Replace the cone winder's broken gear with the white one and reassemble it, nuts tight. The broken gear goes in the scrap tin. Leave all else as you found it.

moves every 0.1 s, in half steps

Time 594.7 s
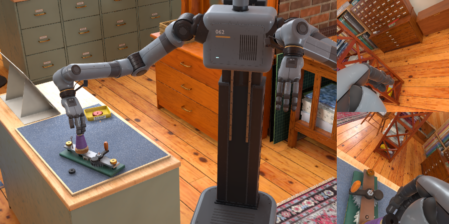C527 R400734678498600499539500408021t517529623i525567624m506567624r487541565e461695753 L587668593501600501529499596096t517513622i529394623m506393625r482393621e668665652

Rt501508498m500496499
Rt501508498i500494499m500496499r500500497
R504502502500534500500r500500497
R504502502500582500500t501509498i499494499m500495499e543542517
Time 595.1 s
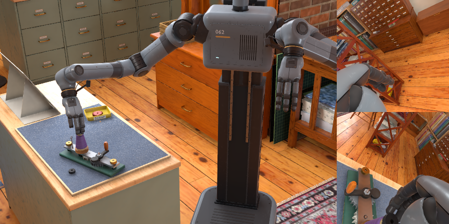C527 R400734678499600500521500402020t517530623i525566624m506566624r487541561e463696754 L587668593501600501529499596096t517513622i529394623m506393625r482393621e668665652

R504502502500608500500t501511498i499493499r500500497
R504502502498614500500t501511497e564554503
R502504500498616502500r500501498
R502504500500616502500t502510497m500495498r500501498
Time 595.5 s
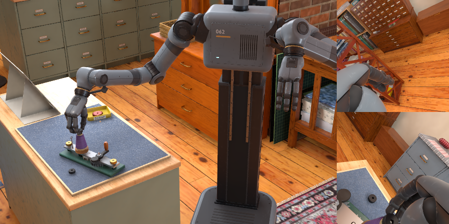C527 R400734678499600499449499414019t516530623i525566625m506566624r487541558e479708759 L587668593501600501529499596096t517513622i529394623m506393625r482393621e668665652

R500502500500616502500
R500504500500616502500
R500504502500616502500r500501499
R500502502500616500500
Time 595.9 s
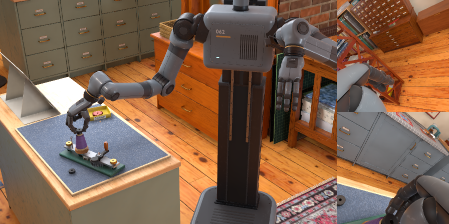C527 R400735678499600498400499496019t517529623i525565625m506565624r487542557e489716744 L587668593501600501529499596096t517513622i529394623m506393625r482393621e668665652

R500502502502616500500
R498504502502616500500
R498502502502618500500
R500502504502614500500t502513496i500496498m500498499
